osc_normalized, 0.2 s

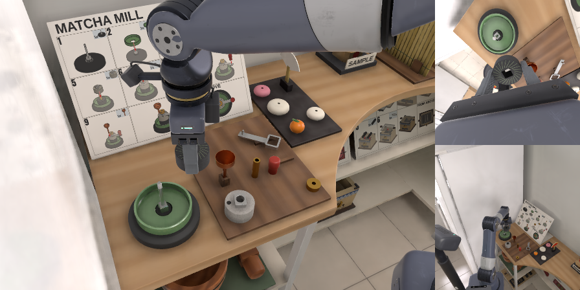R 543 -150 172, -1 0 -100, 15 -99 0, 57. Camera 453 244 596, 9 -70 -71, -99 -14 1

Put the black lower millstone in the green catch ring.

[0.245, 0.096, -0.031, -0.001, -0.004, 0.265, 0.18]
